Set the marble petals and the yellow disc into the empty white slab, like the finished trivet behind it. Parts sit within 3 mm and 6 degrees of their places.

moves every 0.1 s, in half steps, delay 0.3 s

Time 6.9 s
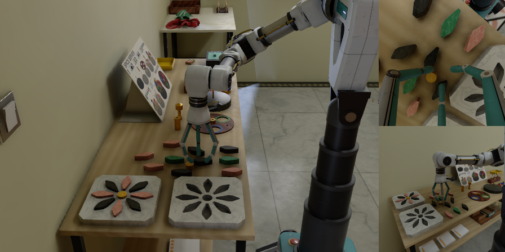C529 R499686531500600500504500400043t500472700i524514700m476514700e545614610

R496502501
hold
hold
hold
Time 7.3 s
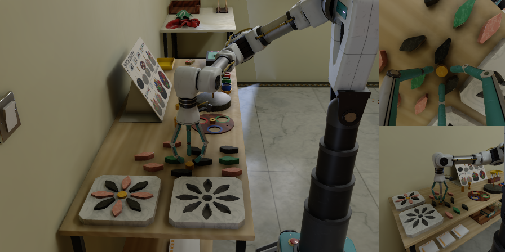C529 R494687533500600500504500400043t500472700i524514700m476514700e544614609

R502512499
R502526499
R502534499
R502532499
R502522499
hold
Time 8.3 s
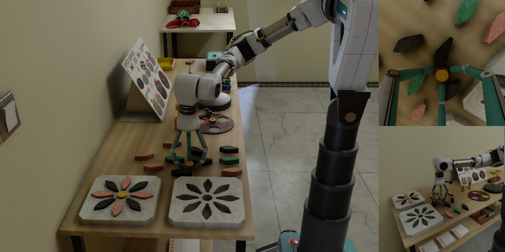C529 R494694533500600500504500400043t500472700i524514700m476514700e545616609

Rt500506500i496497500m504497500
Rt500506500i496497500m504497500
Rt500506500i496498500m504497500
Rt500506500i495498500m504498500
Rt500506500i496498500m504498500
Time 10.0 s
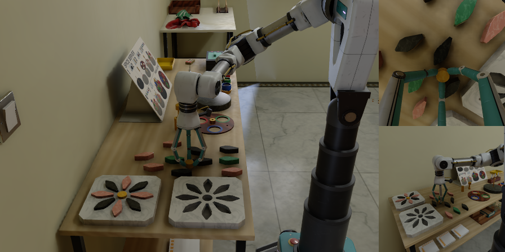C529 R494689532500600500504500400024t500484699i517510699m483510699e544615608

R542476366510500501500
R543486362510500501500
R540492364510500501500
R538502371508500500500e487496377
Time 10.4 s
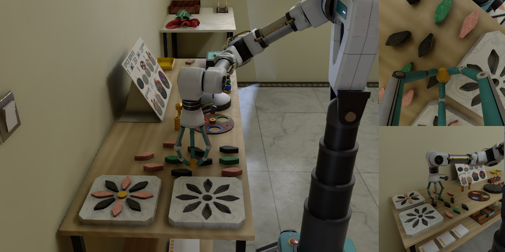C529 R499682516500600503504503400024t500484699i517510699m483510699e539614593

R535508383508500500500e493494386
R531516407506500502500
R522520431t500515495m521487491
R515516460
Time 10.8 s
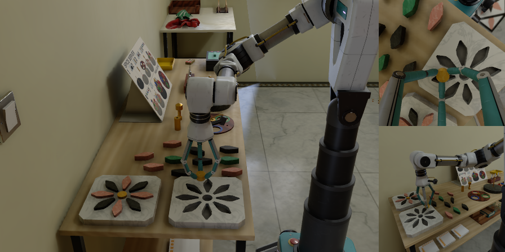C529 R505682496500600509503509400024t500484699i517510699m483510699e536614573

hold
hold
hold
hold
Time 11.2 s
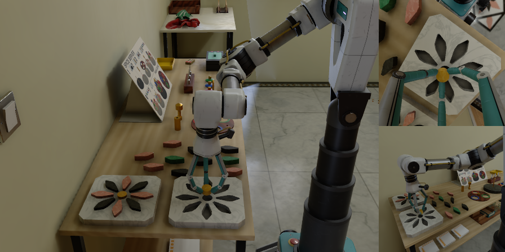C529 R508685485499599511503511401024t500484699i517510699m483510699e537615564

hold
R502498501502500501500
R502500501
hold
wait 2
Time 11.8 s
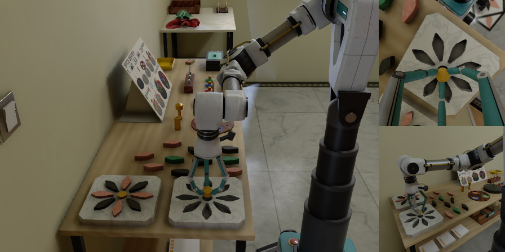C529 R508685485499599511503511401024t500484699i517510699m483510699e537615564

R500504500
R499510502t500514496i478489491
R499516502
R502516501
R502514499
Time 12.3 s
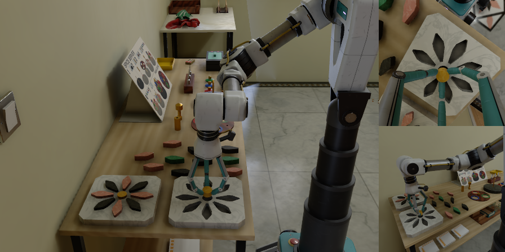C529 R508685485499599511503511401024t500484699i517510699m483510699e537615564

R503512497498500499500
R501510498494500498500i480488492m522489491
R502510501490500499500
R501508504484500500500
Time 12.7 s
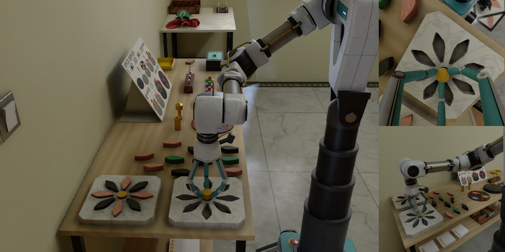C529 R508688485499599511504511401024t500483699i516511699m483509699e538616564

R500506506482500499500
R500504506485500500500
hold
R502500501
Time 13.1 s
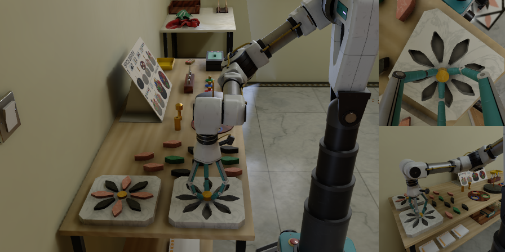C529 R508690485500600505504505400024t500483699i516510699m483509699e539618569

hold
hold
R501500498t500511497i485490494m517492494
Rt500504499i495497498m506497498
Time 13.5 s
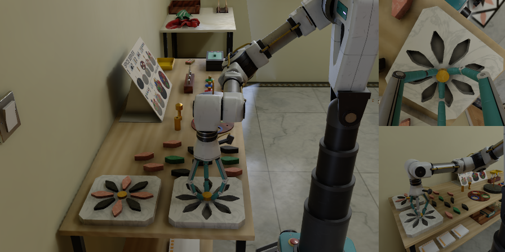C529 R508691486500600500504500400024t500484699i516510699m483509699e539619572

R501500498500500500500t500499500i500501500m499500500
Rt500499500i500501500m498501500
Rt500498500i501501500m498501500
R502498499t500498500i501501500m498501500
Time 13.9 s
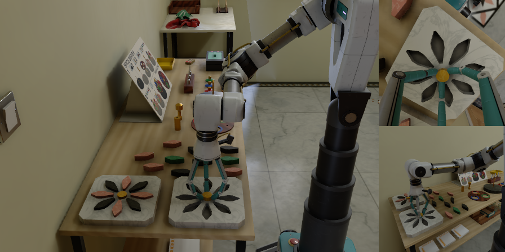C529 R508691486500600500504500400026t500482699i518511699m483510699e539619572

R502486499t500493500i505503500m495503500
R501472502t500489500i508504500m492505500
R493456519t500493500i506503500m495503500
R486452544500498500500i502501500
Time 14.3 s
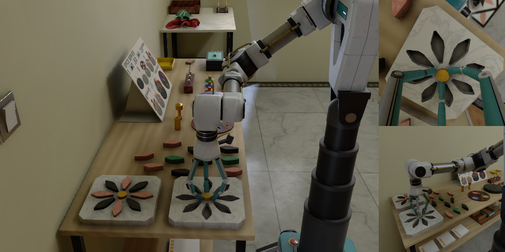C529 R508690486500600500504500400033t500479699i520512699m480511699e539619572

R473458580500496500500m501500500
R461466608
R456476627500494500500
R454484635
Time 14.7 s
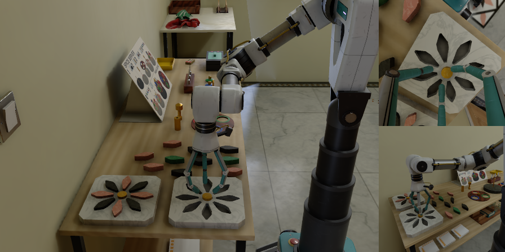C529 R506684491500600500504500400045t500472699i525515699m475514699e538617578

R453490637500494500500
R452496636502494499500
R452500636502494499500
R452502636502494501500
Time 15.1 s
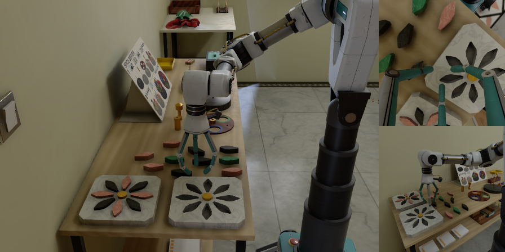C529 R499681512500600499507499400045t500472699i525515699m475514699e539614595

R452504636500494500500e525470592
R453506637500494500500
R452510636500494500500
R454514635502494501500
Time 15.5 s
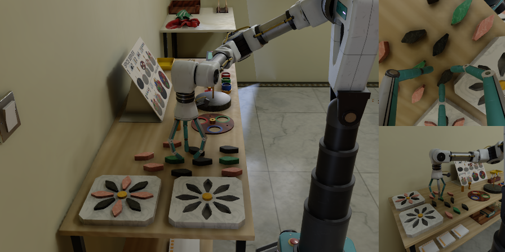C529 R490681535500600500511500401045t500472699i525515699m475514699e542610611

R456516627502494501500
R459516615
R467520593500496500500
R476522568
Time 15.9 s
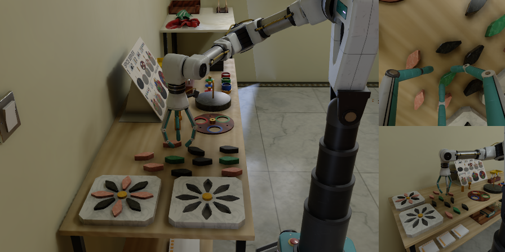C529 R483684557500600500514500401045t500472699i525515699m475514699e547606622

R488516538
R495508517
hold
hold
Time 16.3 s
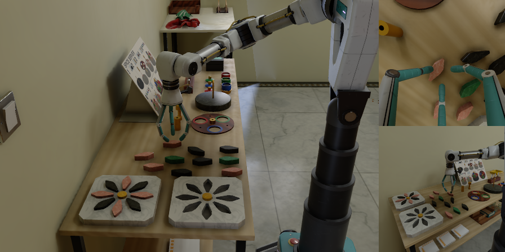C529 R478687570501600500516499401045t500472699i525515699m475514699e549605627

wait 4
R501496496
hold
hold
R502510494
R502524494501498502500
R503532495
R503530497
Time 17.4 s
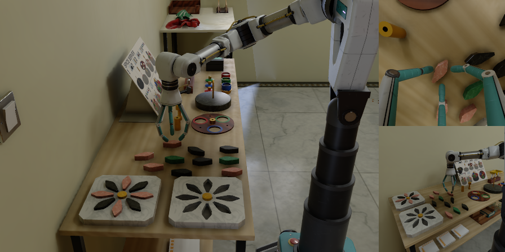C529 R478688570500600500516500401045t500472699i525515699m475514699e549605627

R503520497500500500500
hold
hold
hold
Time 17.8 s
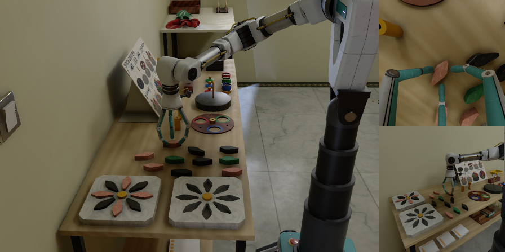C529 R478692570500600500517500401045t500472699i525515699m475514699e550607626

hold
Rt500502500i499499500m502499500
Rt500504500i497498500m503498500
Rt500504500m503498500
Rt500504500i497498500m503498500
R501498498t500504500i497498500m503498500
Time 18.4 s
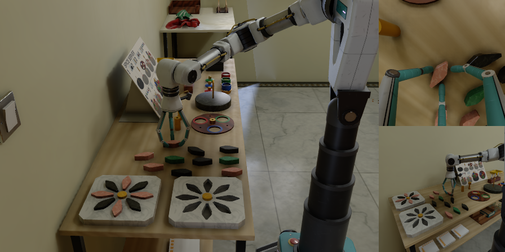C529 R478693570500600500516500401043t500473699i525514699m476514699e550608625

Rt500504500i497498500m503498500
Rt500504500i497498500m503498500
Rt500502499
Rt500508497i490494497m510494497
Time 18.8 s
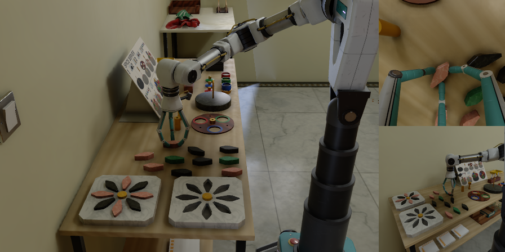C529 R478693570500600500516500401033t500478699i521512699m480512699e550608625

Rt500514495i482489493m518489493
R502496499t500517495i480488493m520488493
R502484499i482488493m517488493
R503468497500498500500i483488494
R509454482500490500500i484488494m514487494
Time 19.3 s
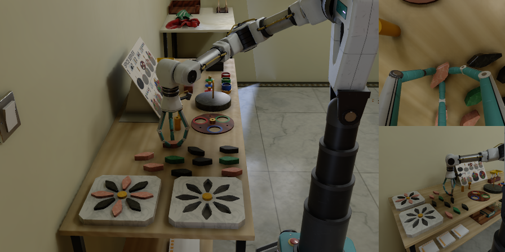C529 R478694570500600500516500401028t500479699i518511698m484511698e550608625

R518448461500478500500
R532450432500462500500
R542458410500448500500t500516495i485487494m514487494e477484484
R550466395501440498500
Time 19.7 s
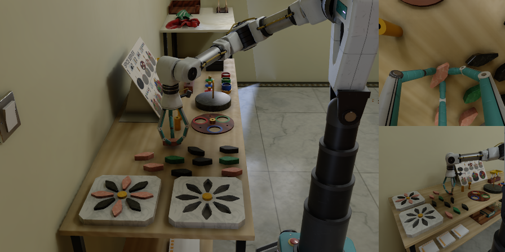C529 R478689569500600500519500402027t500479699i517511698m484511698e549606626

R554474390503436497500
R554480388503434497500
R554486388503434497500i485486494m514486494
R555490386503434495500
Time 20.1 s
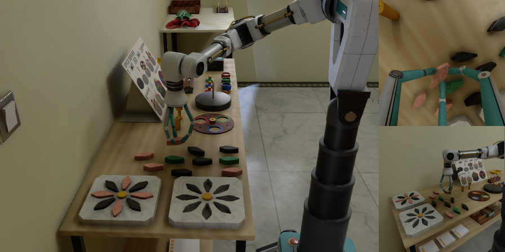C529 R485683555500600500545500411027t500479699i517511698m484511698e545604622

R555492386503434495500
R555494386503434497500i486486494m513485494
R555496386503434497500
R557500387502434499500
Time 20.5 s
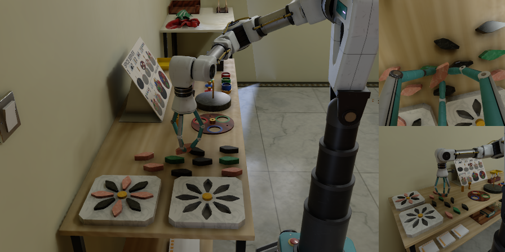C529 R493681537502600502574500433027t500479699i517511698m484510698e539604612

R554502388504436499500
R553508394504438499500
R548510403504444499500
R539514421502454499500
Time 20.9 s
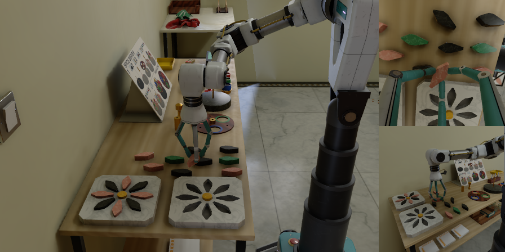C529 R502681520502600505593500464028t500478699i517510698m484510698e534604599

R530518442500466500500
R517514465500480500500
Ri487486494m512485494
hold
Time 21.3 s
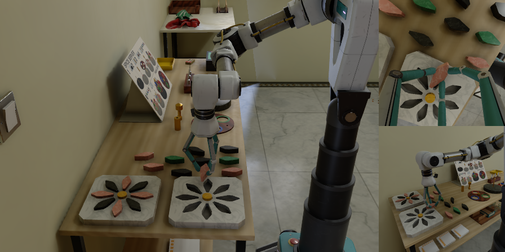C529 R509683505501600508600500494028t500478699i517510698m484510698e532604587

hold
hold
R502506499500494500500
R502512499500490500500
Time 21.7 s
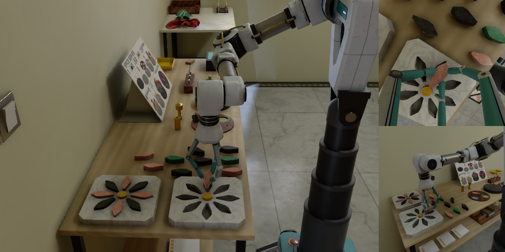C529 R510684502500600508600500500028t500478699i517510698m484509698e532605585

R502518499i488486494m512486494
R502516499500494500500
R503512495
R502510492
R502508494498500501500i489486495m511485495
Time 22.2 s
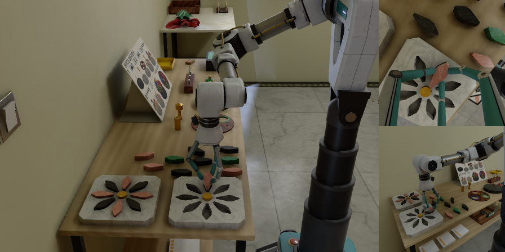C529 R510687502500600508600499504028t500478699i517510698m484509698e532605585

R501510498494500500500
R501510502489500501500
R501510504485500500500
hold
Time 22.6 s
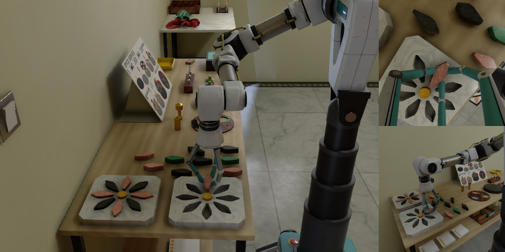C529 R510689501500600507600500505028t500478699i518509698m484509698e532606585

R502502501
Rm510485495
hold
hold
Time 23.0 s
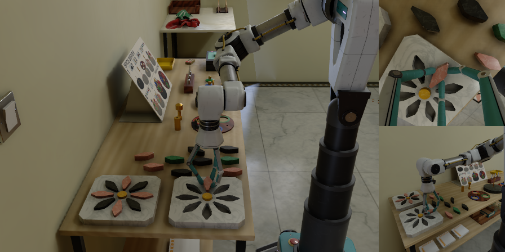C529 R510690502500600501600500505028t500477699i518509698m484509698e534608589

R502500499t500509498i495493498m505493498
Rt500501500i500500501m501500500
Rt500499500i501500500m499501500
R501500498t500499500i501501500
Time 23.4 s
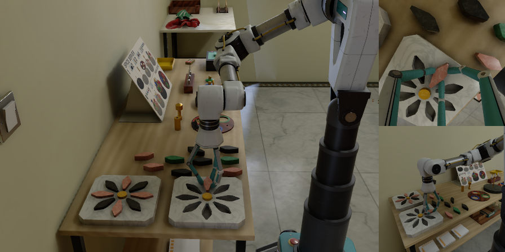C529 R510690502500600500600500505028t500477699i518509698m483509699e534608590

Rt500498500i502501500m498500500
R501498498t500497500i502501500m497501500
R501484498t500496500i503501500m496501500
R500470500t500496500
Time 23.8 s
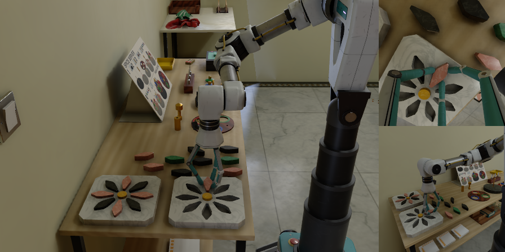C529 R510691502500600500600500505032t500475699i520511699m482510699e534608590

R498456514t500499500i502501500m496502500
R495450536500502500500t500501500i502502500m497502500
R488456567500504500500t500501500
R479464594500506500500m499501500
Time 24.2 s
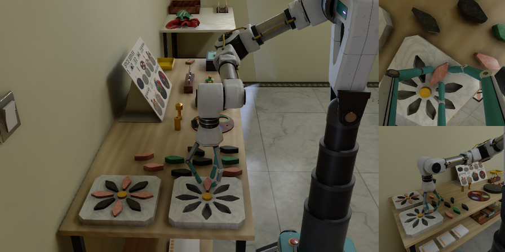C529 R510687502500600500600500505040t500471699i522512699m478512699e533606590

R476476614500508500500
R474488621500508500500
R474496623500508500500
R474502623500508500500
